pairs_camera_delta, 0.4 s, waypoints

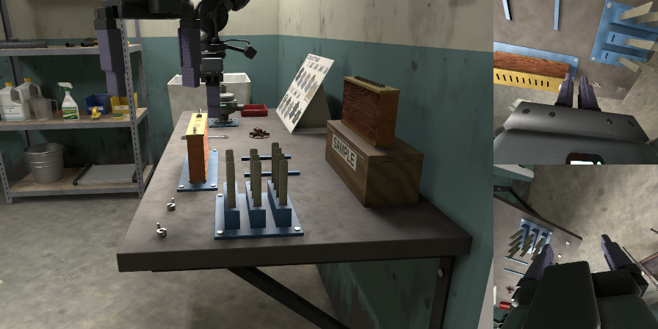R -113 -104 488, 2 95 33, -73 23 -64, 94. L -76 -123 912, 1 95 32, 6 32 -94, 15. Base. Camera 374, -2 -95 -33

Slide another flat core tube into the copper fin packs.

R: position x=+0 y=+0 z=+0 rotation rx=+0.1 ry=+0.0 rz=+0.0 | L: position x=+36 y=+53 z=-113 rotation rx=+0.1 ry=+0.0 rz=+0.0 | base forward=+0 left=+0 turn_left=+0.0
